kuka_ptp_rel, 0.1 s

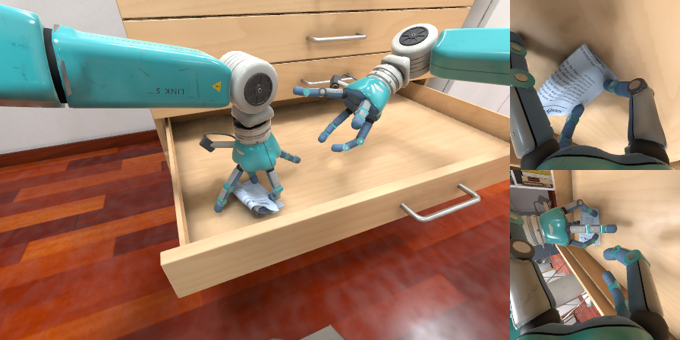R joints 34 61 -16 93 113 -77 136, 461 -286 385, -12 80 -59, -63 -52 -57, 114, tips 0 -102 102, 24 0 123, 0 25 123, -101 0 104. L joints 92 -3 -79 54 -117 68 94, 465 -155 294, 3 -14 -99, 97 26 -1, 43, tips 0 24 122, 97 0 107, 0 -32 122, -96 0 109. Torso joints 17. Camera 163 -29 607, 72 -27 -64, -34 -94 0

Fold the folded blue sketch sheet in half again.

R: GRIP(114.2)
L: GRIP(57.4)
L: SET_middle({middle_x 0.0, middle_y -8.6, middle_z -0.4})
